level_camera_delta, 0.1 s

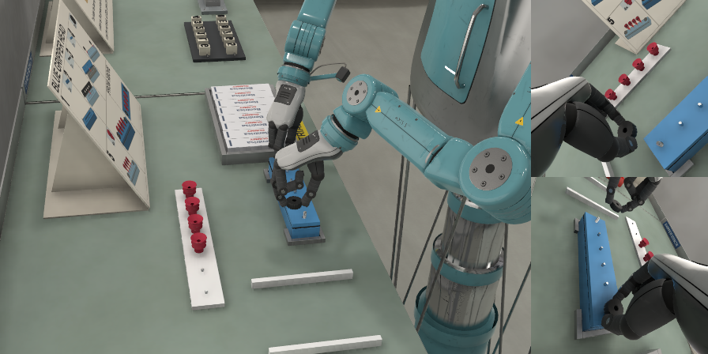R 57 747 1248, 0 100 0, -47 0 -88, 11, tips 16 29 124, 16 65 125, 6 45 62. L 71 712 1038, -1 100 0, 100 1 7, 10, tips 15 -30 124, 15 -66 125, 7 -44 63. Base. Camera 805, 2 54 84, 100 -3 0

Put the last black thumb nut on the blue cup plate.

R500501500500500500489t502512497i501488497m500500500 L519513520500499499490t501489497i502511497m500500500
